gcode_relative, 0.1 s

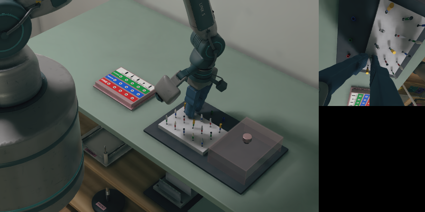R 528 -162 40, -9 10 -99, -99 7 10, 12. Camera -487 -834 1081, 60 47 -64, 62 -78 1

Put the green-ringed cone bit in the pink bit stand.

G91 G1 X-0.1 Y0.3 Z-0.1 A0.0 B0.0 C0.0 S0.0
